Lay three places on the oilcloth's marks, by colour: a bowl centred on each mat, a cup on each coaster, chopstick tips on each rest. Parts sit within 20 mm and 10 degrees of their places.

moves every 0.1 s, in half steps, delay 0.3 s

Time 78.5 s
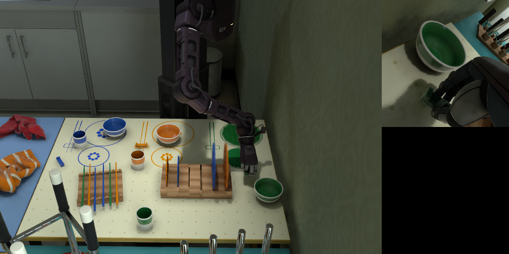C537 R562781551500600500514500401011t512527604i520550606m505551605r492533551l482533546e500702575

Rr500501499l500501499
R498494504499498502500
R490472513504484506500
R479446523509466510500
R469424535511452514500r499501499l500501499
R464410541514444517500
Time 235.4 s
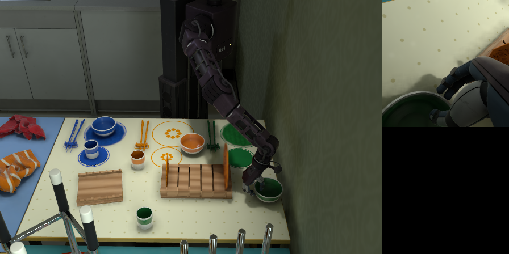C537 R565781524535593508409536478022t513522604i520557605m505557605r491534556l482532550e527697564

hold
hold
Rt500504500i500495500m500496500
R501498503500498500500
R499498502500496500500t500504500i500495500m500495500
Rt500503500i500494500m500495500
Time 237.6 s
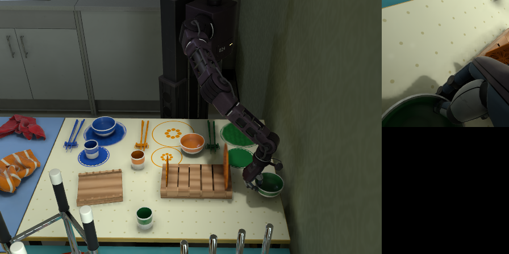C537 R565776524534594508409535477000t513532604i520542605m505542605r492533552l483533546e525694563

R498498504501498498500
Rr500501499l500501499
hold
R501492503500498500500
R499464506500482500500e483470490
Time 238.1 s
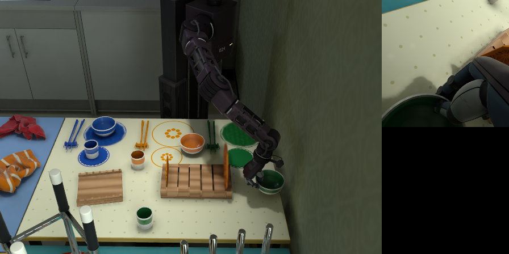C537 R565773524534593509409536477000t512532604i520542605m505542605r492533549l482534544e524692562

R498432510497464501500r500501499l500501500e466442483
R490414522497450501500
R486414537499442502500
R482434562498436504500
R478458584498434504500
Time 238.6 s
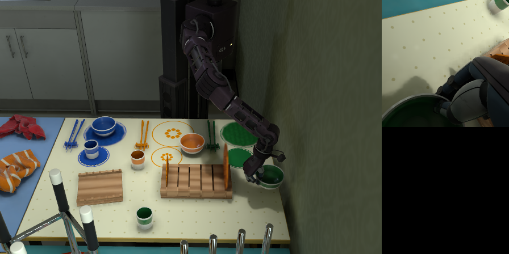C537 R565767525533594513413535465000t512532604i520542605m505542605r492535548l482535543e520686560

R472480603498434504500r500501499
R469492615499434502500e442484503
R468498622497434501500
R470500622497434501500
R482500621499436502500
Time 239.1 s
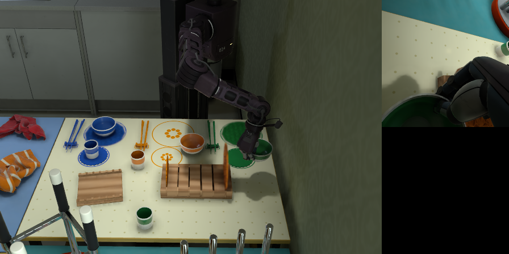C537 R559752542518595525445531422000t512532604i520542605m505542605r492535547l482535543e502675558

R495500620499434502500
R517500619499434502500e552500497
R536500616498434499500e582496497
R551500617498434499500e618490506
R557500615498434499500e631486516
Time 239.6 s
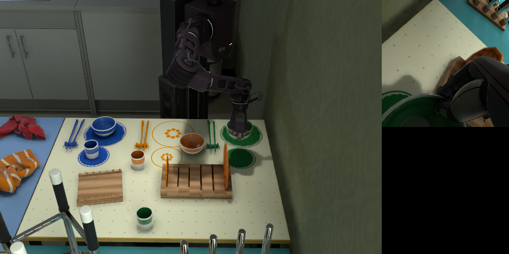C537 R552752573501596528499528404000t512532604i520542605m505542605r492536547l482535543e497675558

R559500614498434499500e641480532
R555504607498436499500e626492540
R548522595499436497500e603512543
R538544578499436497500e576534536
R528568551499438497500
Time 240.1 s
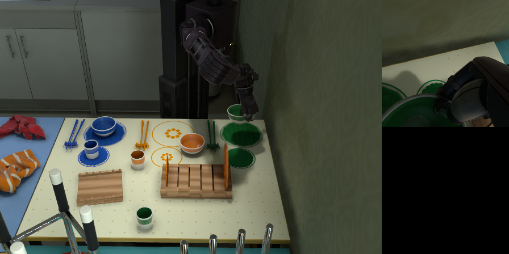C537 R565753603486597521554525420000t512532604i520542605m505542605r492536547l482535543e528672561

R517588531501444498500
R509592515501458498500e489582504
R504584506501472498500e469588497
R502564501501486498500e464576497
R500544500e469556497
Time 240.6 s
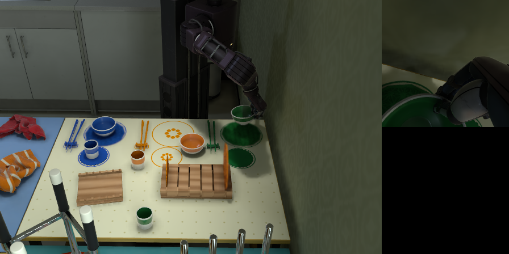C537 R574766620479597509589523461000t512532604i520542605m505542605r492536547l482535543e547681570

R498526499e476538500
R500514500e483522499
Re489512500
hold
hold
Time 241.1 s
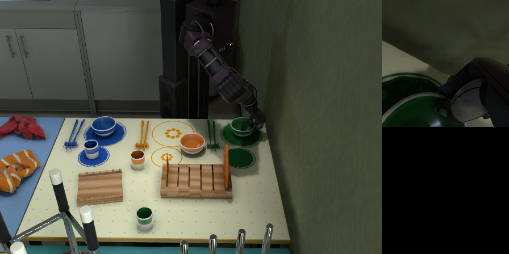C537 R574782621479598507594522474000t512532604i520542605m505543605r492536547l482535543e540698570

R499500502
Rt505532481i495483491m499485490
Rt501512496i498494498m500494497
R499498502t500499500i500501500m500501500
Rt500497500i500503500m500503500
R499496502t500496500i501507501m500504500
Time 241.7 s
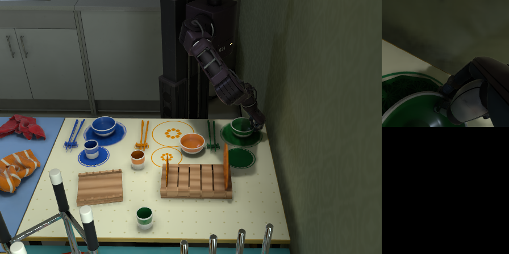C537 R574782621479598507594522473000t512532604i520542606m505543605r492536547l482535543e538700570

R501482503t500488500i501517499m500514500r500499504l500498502
R501466503i500519498m500512500r500499503l500499502
R501450503t500495500i500514498r500498506l500498504
R501440503i500502499m500502500r500500503
R499448502r500500503l500500501e506458492
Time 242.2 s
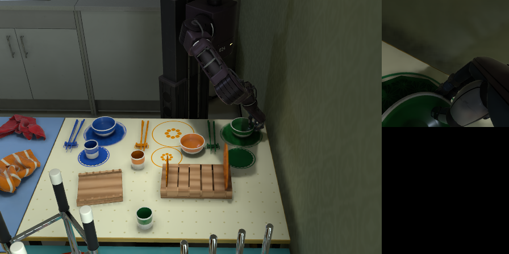C537 R574780621479598507594522473017t512523604i520552607m505553605r492535549l482534544e538699569

R499464502i500496500r500500502l501500501e504470495
R501480503l501500501
Rr500500502
Rr500500501l500500501
Rl500500502
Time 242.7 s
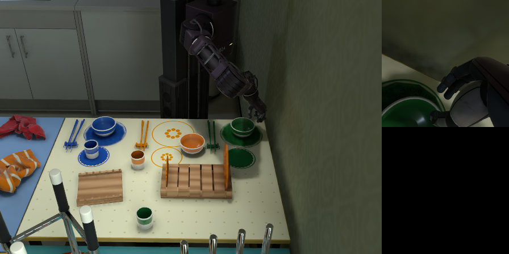C537 R574768621479598507594522473024t512521604i520558605m505558605r492534554l482533547e539690567

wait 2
B498498500
B493494500
B484487500
B476480500
R492498503498500499500 B468473500
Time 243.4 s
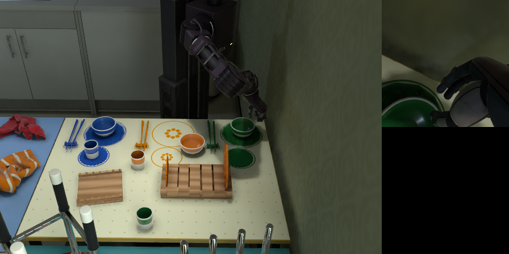C537 R574768621479597507594522473024t512521604i520557605m505558605r492534555l482533550e538690567

B462467500
B457463500
B453460500
B450458500
B447456501
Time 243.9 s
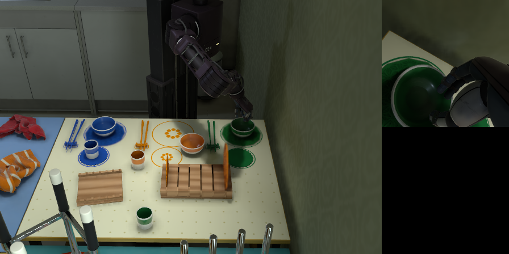C537 R556768621479598506594522473024t512521604i520557605m505558605r492534555l482533550e521690567

R499498502 B448456501
B450457500
B453460500
B456463500
B462468500
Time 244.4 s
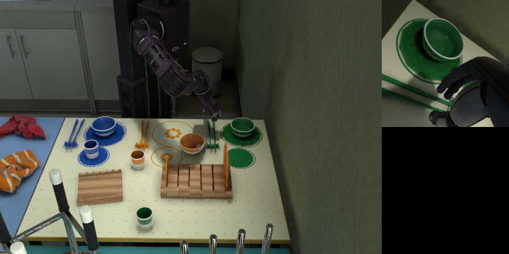C537 R521767622479598506594522474024t512521604i520557605m505558605r492534555l482533550e486690568

B467473500
B475479500
B483485500
B491492500
hold
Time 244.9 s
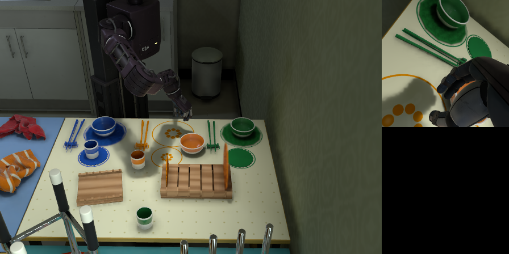C537 R491767622479598506594522473024t512521604i520557605m505558605r492534555l482533550e457690568

hold
hold
hold
hold
hold
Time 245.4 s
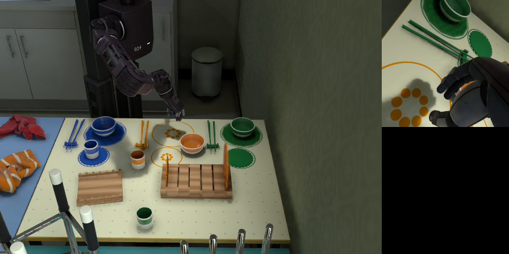C537 R486767622479598506594522473024t512521604i520557605m505558605r492534555l482533550e451690568

hold
R505498498
R520484478494496499500
R538470453488492497500
R556460433482488496500e498438490
